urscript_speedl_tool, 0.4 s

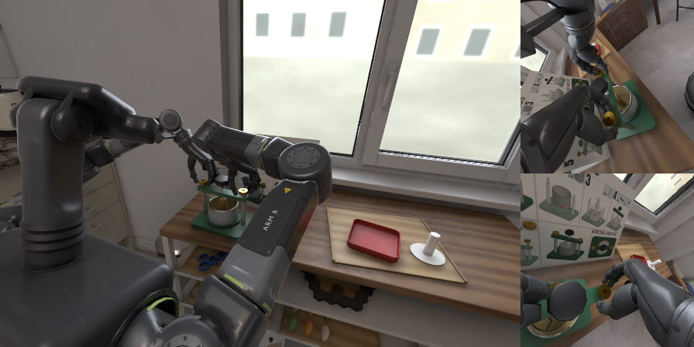R -45 381 675, 0 100 0, 88 0 47, 35, tips 15 22 124, 24 72 126, 6 72 125, -10 40 66, -21 39 59. L -188 382 735, 0 100 0, -97 0 25, 35, tips 15 -22 124, 24 -72 126, 7 -72 125, -10 -40 66, -22 -39 59. Base. Camera 539, 1 43 90, 100 -3 0

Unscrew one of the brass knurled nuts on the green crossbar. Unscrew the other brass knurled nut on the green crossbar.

speedl(in_tool([0.001, 0.002, 0.004, 0.00, 0.00, 0.02]), a=5) # right
rq_move(161) # right
set_thumb([0.000, 0.000, 0.000]) # right
set_index([0.000, 0.000, 0.000]) # right
set_middle([0.000, 0.000, 0.000]) # right
set_ring([0.000, 0.000, 0.000]) # right
set_little([0.000, 0.000, 0.000]) # right
speedl(in_tool([-0.001, 0.001, 0.000, 0.00, 0.00, 0.00]), a=5) # left
rq_move(161) # left
set_thumb([0.000, 0.000, 0.000]) # left
set_index([0.000, 0.000, 0.000]) # left
set_middle([0.000, 0.000, 0.000]) # left
set_ring([0.000, 0.000, 0.000]) # left
set_little([0.000, 0.000, 0.000]) # left
set_base([0.000, 0.000, 0.000])
